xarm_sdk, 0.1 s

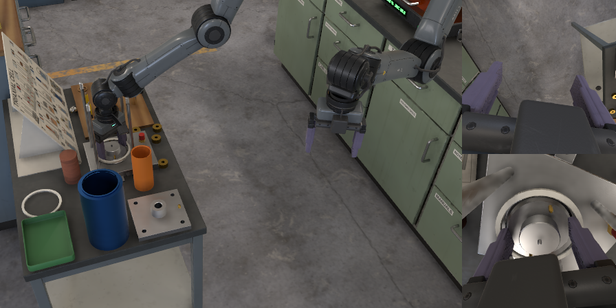R 193 -681 51, 0 0 -100, -85 53 0, 75. L 461 -55 376, 0 0 -100, 0 -100 0, 94. Base. Camera 1417 -209 1191, -74 -6 -67, -11 99 4
right.set_servo_cartesian([192.7, -680.8, 51.1, -179.9, 0.0, -122.1])
right.set_gripper_position(680)
left.set_servo_cartesian([460.6, -55.2, 375.9, -180.0, 0.0, 0.0])
left.set_gripper_position(850)
base.move(0.0, 0.0, 0.0)

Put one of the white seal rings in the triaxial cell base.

right.set_servo_cartesian([192.7, -680.8, 51.1, -179.8, 0.0, -122.1])
right.set_gripper_position(590)
base.move(-0.1, 0.0, 0.0)
